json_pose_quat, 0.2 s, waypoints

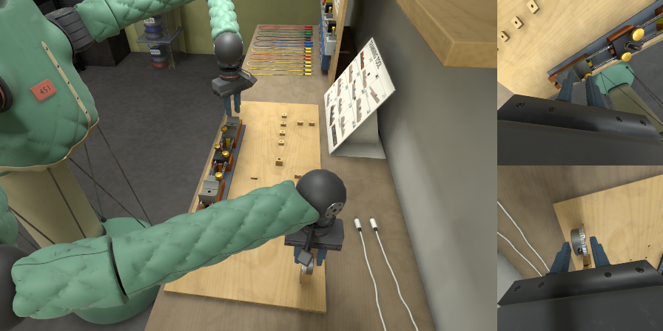R 924 -358 105, 0 0 -100, -100 -1 0, 37. L 665 126 164, 0 0 -100, -70 -71 0, 23. Base. Camera 866 -743 720, -13 73 -67, 99 15 -3
{"right": {"position": [0.924, -0.358, 0.105], "rotation": [0.001, -0.711, 0.703, 0.000], "gripper": 0.037}, "left": {"position": [0.665, 0.126, 0.164], "rotation": [0.002, -0.926, 0.378, 0.000], "gripper": 0.023}, "base": [0.000, 0.000, 0.000]}

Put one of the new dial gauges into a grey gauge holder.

{"right": {"position": [0.924, -0.358, 0.104], "rotation": [0.000, -0.711, 0.703, 0.000], "gripper": 0.009}}
